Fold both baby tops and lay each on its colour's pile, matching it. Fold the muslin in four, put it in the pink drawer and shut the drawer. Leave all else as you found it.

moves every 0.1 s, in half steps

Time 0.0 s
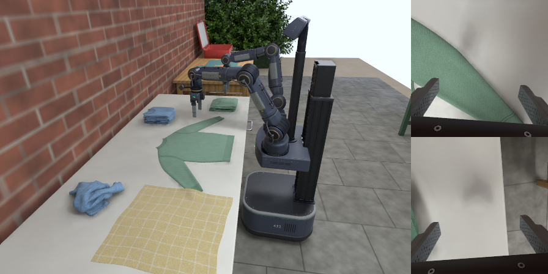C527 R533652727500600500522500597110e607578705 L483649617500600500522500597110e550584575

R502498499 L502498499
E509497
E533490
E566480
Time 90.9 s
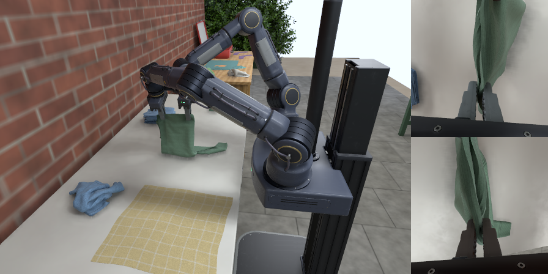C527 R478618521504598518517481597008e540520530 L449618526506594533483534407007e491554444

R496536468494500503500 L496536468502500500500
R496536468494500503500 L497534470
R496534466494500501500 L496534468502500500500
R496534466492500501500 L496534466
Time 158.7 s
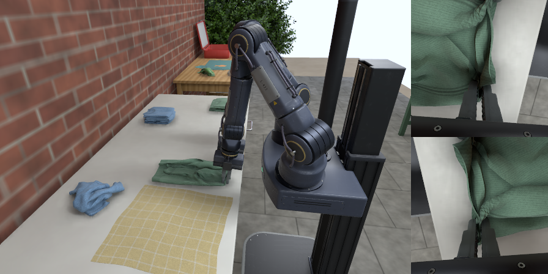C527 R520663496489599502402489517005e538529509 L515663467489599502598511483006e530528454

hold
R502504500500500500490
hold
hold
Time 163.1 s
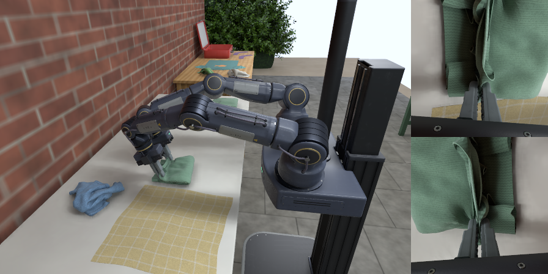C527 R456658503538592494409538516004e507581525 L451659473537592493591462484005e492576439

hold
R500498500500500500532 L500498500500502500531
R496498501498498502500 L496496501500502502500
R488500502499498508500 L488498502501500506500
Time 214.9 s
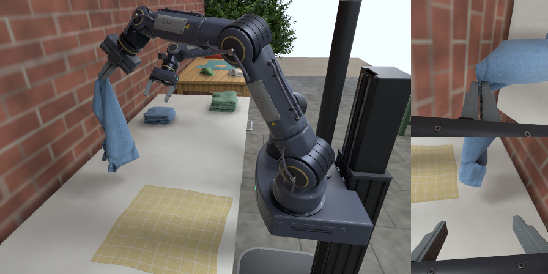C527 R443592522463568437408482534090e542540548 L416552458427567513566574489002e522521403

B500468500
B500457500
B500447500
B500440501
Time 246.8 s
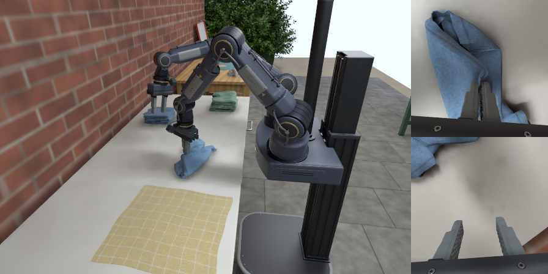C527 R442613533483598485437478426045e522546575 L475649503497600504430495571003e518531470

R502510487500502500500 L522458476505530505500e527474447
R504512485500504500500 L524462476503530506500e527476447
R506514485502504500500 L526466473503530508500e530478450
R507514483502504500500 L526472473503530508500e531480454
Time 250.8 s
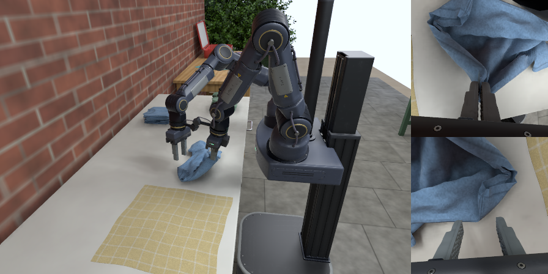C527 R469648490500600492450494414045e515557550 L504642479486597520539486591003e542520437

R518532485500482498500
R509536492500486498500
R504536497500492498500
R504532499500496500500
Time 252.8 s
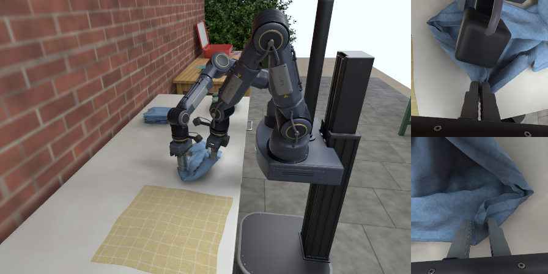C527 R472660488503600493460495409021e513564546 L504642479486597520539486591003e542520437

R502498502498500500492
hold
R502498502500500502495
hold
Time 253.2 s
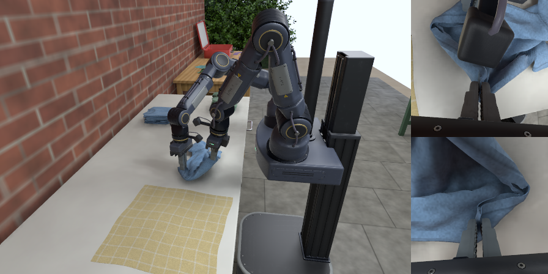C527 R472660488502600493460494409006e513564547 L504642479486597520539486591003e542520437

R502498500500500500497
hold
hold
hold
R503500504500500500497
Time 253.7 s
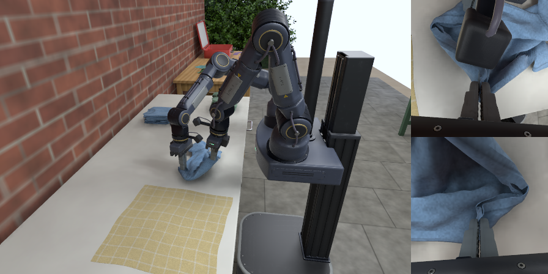C527 R472660488502600493460494409002e513564547 L504642479486597520539486591003e542520437

hold
R503500504
R504500501
R504502501
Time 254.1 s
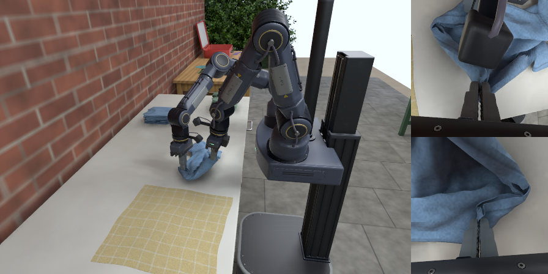C527 R472661488502600493460494409002e513564547 L504642479486597520539486591003e542520437

hold
R503500504
hold
hold
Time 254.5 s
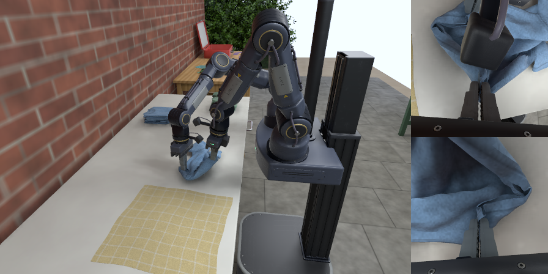C527 R472661488502600493460494409002e512564547 L504642479486597520539486591003e542520437

hold
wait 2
R496486503 L502494502
R489470504 L500490502498502500500
R481454505 L500484502498504500500
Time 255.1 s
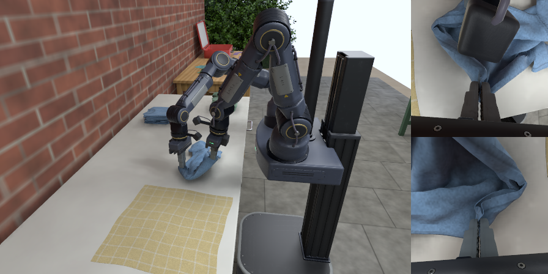C527 R470657489502600493460494409002e513563547 L504641479486597520540487591003e543519437

R479446508502502500500 L498478502498504500500
R479438508 L498474502498504502500
R483436509 L499472504496504503500
R488436512502504500500 L499468504494506503500
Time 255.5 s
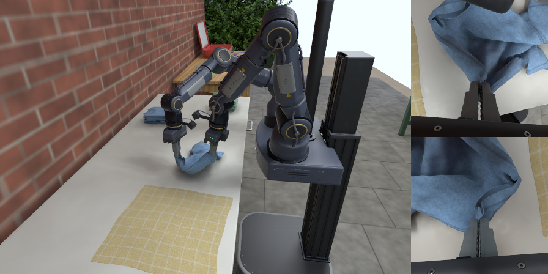C527 R466646490502600494459495409002e514560548 L503637479486597519542489590003e548518436

R492436514502506502500 L498466502494508501500
R497438519503508504500 L500464502492508501500
R500440524501510504500 L501462504492508503500
R501440530500510502500 L501458506492510503500
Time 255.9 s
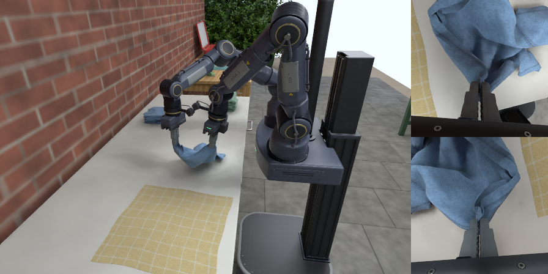C527 R465632494500600495453495412002e517552551 L502628480485598514548495588003e554516436

R504442534502510502500 L501458506490510504500
R504446536502510502500 L499458506490510504500
R505446540502510502500 L499456506492510503500
R507448541500510502500 L499458506492510503500
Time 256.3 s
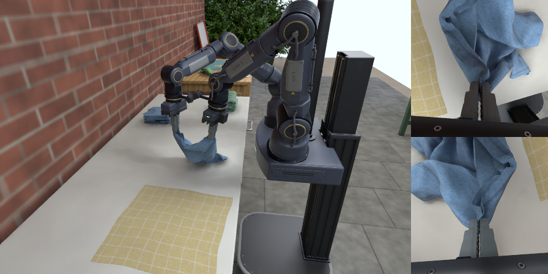C527 R465620502498600496447496416002e521545556 L502619481484598509554501584003e560515435

R507448541501512504500 L499456508490512504500
R509450541501518506500 L498456511493518505500
R509450543499526508500 L494456513495524507500
R514452544497528509500 L492458514495528509500
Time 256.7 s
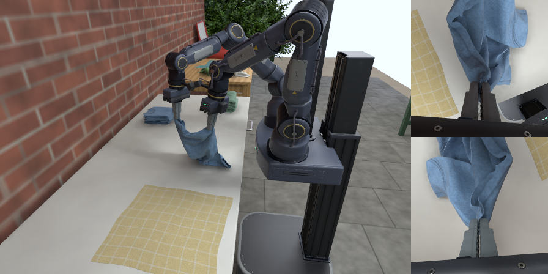C527 R467610511493600496435492425002e528537563 L501610483481598507566508575003e564515435

R516456546495528509500 L490458514495528509500
R518460548495528509500 L489458516495526507500
R521460549497528509500 L487458518495528507500
R522460547497528509500 L485460519495528509500
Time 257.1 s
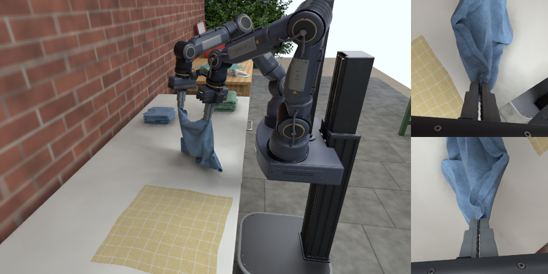C527 R470601521485599496421486440002e538528571 L498601486477597508579514560003e566515434

R522462547497528509500 L483460517495528509500
R525462549497528509500 L483460519495528509500
R524464547497530509500 L483464521495528509500
R524464545495530509500 L482464523493530509500
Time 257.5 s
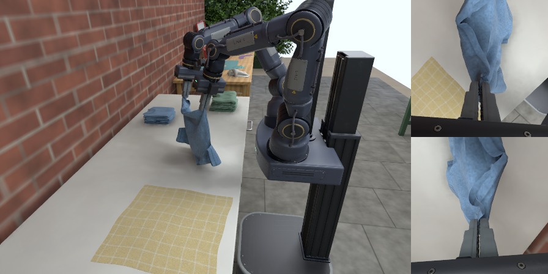C527 R475593531478597497411479459002e549522577 L493593490472596510589521541003e566515434

R526468542493530507500 L481468521491530508500
R525468540493530507500 L480470524491530508500
R525470536493530509500 L480470524492530510500
R525472536493530509500 L480472524492530510500
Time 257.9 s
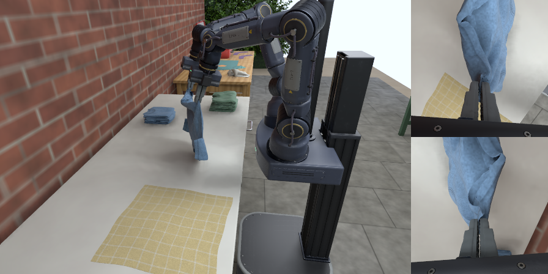C527 R480587539471596498406471480002e560517581 L489587495469595510594529519003e562515436

R526474534493530507500 L480474526491530508500
R526474532493530507500 L478474528489530508500
R528476532493530507500 L476476528492528510500
R525478528493526507500 L478480524491526510500
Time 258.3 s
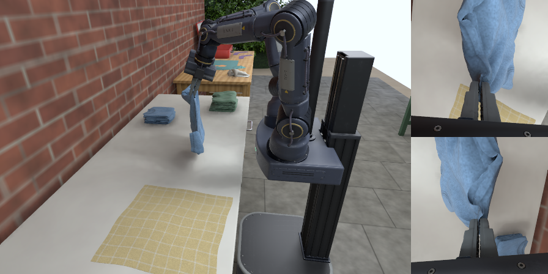C527 R484583545466594499406466500002e571515585 L484582500466594511594534499003e557515438

R524482522493524507500 L481484521493522507500
R519488517495518505500 L487488518495516505500
R512492512499512504500 L490492512497512505500
R507494507500506502500 L497494507498508502500
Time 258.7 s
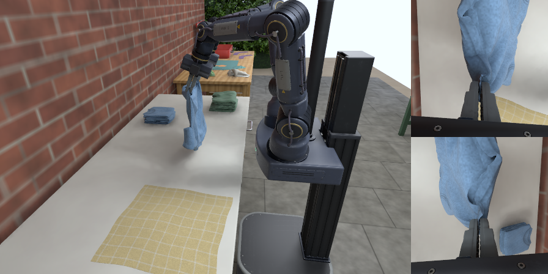C527 R488580550462593501409462515002e578514586 L480580504464593511591538485003e553515440

hold
L502498500
hold
hold
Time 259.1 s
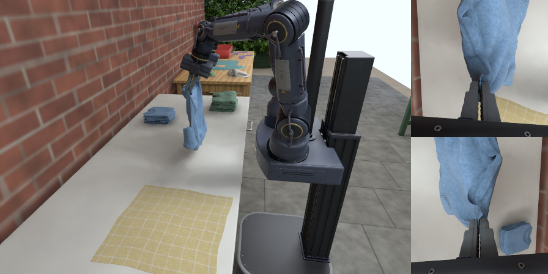C527 R488580550462593501409462515002e578514586 L480580505464593512591537484003e553515440

hold
R502500498 L502500498
hold
hold
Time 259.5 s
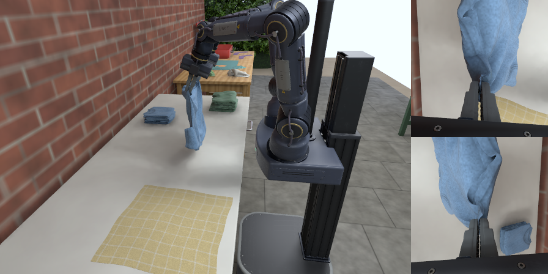C527 R488580549462593501409462515002e578514586 L480580504464593512591537484003e553515440

L504498499
R502498500
hold
hold
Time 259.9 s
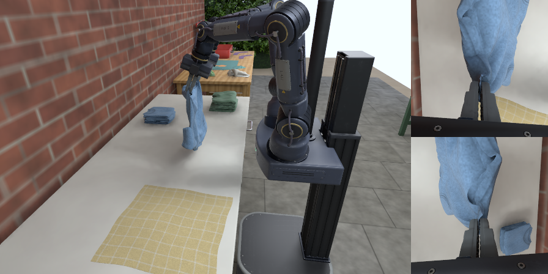C527 R488580549462593501409462515002e578514586 L480580504464593512591537484003e553515439

hold
hold
hold
hold
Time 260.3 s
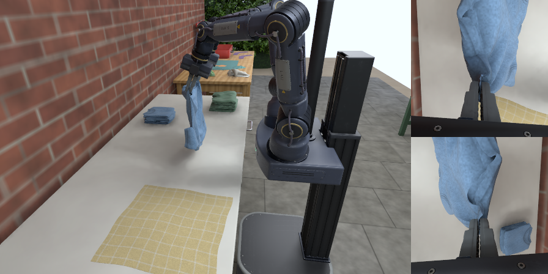C527 R488580549462593501409462515002e578514586 L480580504464593512591537484003e553515439

hold
hold
hold
hold
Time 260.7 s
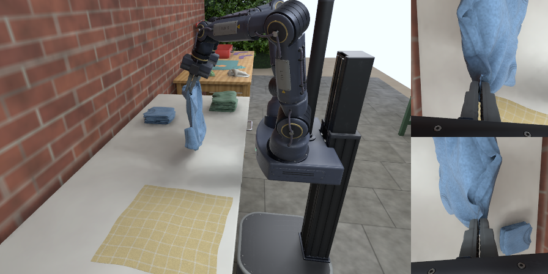C527 R488580549462593501409462515002e578514586 L480580504464593512591537484003e553515439

hold
hold
hold
hold
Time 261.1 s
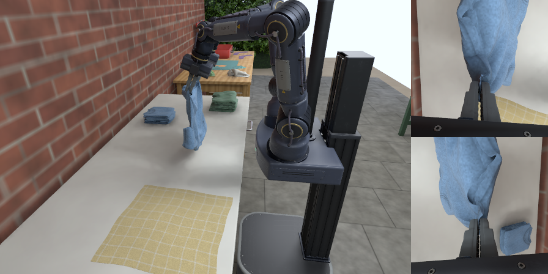C527 R488580549462593501409462515002e578514586 L480580504464593512591537484003e553515439

hold
hold
R514498500498500498500 L513500496500500498500
R527500502 L525500492
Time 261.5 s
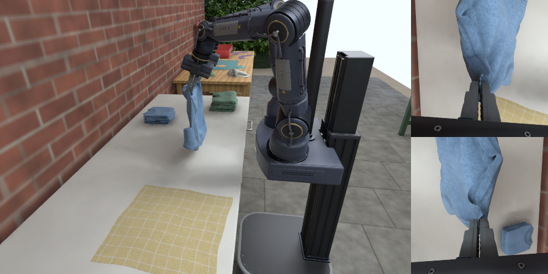C527 R489580549463593500408463515002e579514587 L482580504465593512592536484003e554515439

R541500503499502496500 L537500490497500496500
R551502503499502494500 L547500488497500494500
R553504501499500492500 L551502487499500492500
R553504501499500492500 L551504487499500494500
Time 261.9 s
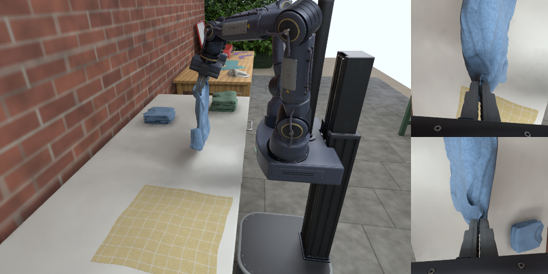C527 R498580550466594500407467516002e585514588 L490580502468594511593533484003e560515437

R553504501499500492500 L549504488499500494500
R553504499499500494500 L551504489499500492500
R553506499499500494500 L551506491499500492500
R550506497499500492500 L550506494499500494500
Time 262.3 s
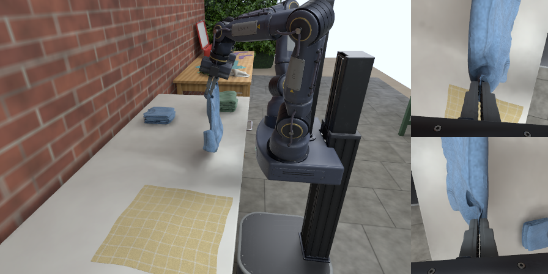C527 R510582550471596499406472516002e593514590 L501582499473596510595528484003e566515435

R546506498 L546506494499500494500
R542506499499500494500 L542506495499500494500
R532504499 L532504495
R522502498499502496500 L522504496499500496500
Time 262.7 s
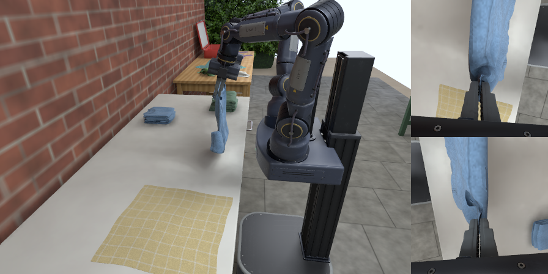C527 R518583550474597499405475517002e599515591 L509583498476597509595525484003e571515433

R512502498 L512502498
hold
hold
hold
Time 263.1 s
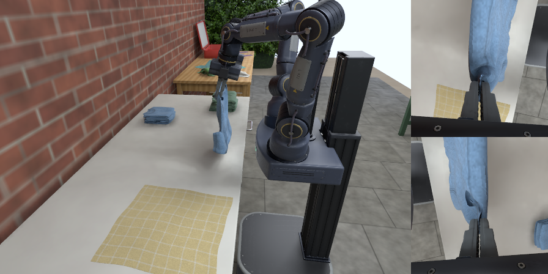C527 R519583550475597499404476517002e599515591 L510583498477597509596524484003e572515433

hold
hold
hold
hold
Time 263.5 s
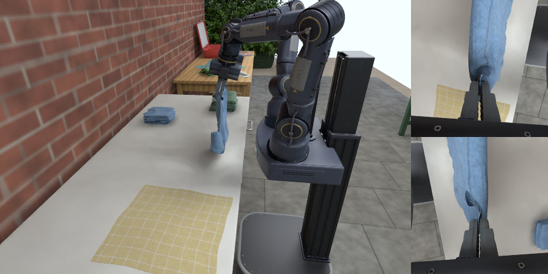C527 R519583550475597499404476517002e599515591 L510583498477597509596524484003e572515433

hold
hold
hold
hold
